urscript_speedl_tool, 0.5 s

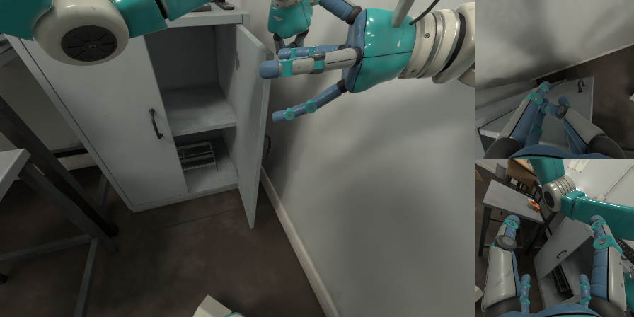R 52 85 260, -95 17 26, 29 19 94, 126, tips 0 -73 123, 72 0 123, 0 72 123, -72 0 123. L 124 149 490, 29 87 41, 64 14 -75, 0, tips 0 -19 112, 18 0 131, 0 -24 131, -18 0 131. Camera 966, 0 70 71, 100 0 0

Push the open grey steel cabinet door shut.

speedl(in_tool([0.000, 0.000, 0.000, 0.00, 0.00, 0.00]), a=5) # right
rq_move(0) # right
set_thumb([0.000, 0.000, 0.000]) # right
set_index([0.000, 0.000, 0.000]) # right
set_middle([0.000, 0.000, 0.000]) # right
set_ring([0.000, 0.000, 0.000]) # right
speedl(in_tool([-0.099, -0.046, -0.034, 0.07, 0.00, -0.08]), a=5) # left
rq_move(255) # left
set_thumb([0.000, 0.000, 0.000]) # left
set_index([0.000, 0.000, 0.000]) # left
set_middle([0.000, 0.000, 0.000]) # left
set_ring([0.000, 0.000, 0.000]) # left
